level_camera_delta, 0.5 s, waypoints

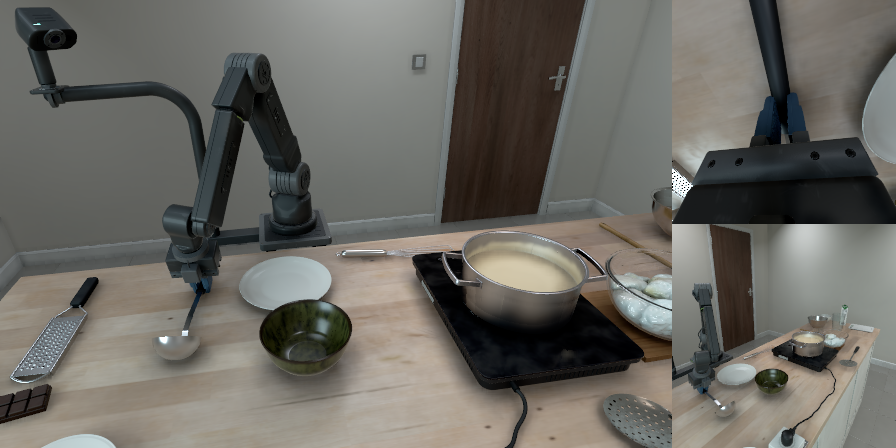R -301 528 749, -2 97 26, 100 0 7, 12. Camera 546, -1 46 89, 100 2 0

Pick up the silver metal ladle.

R520428482503482502488
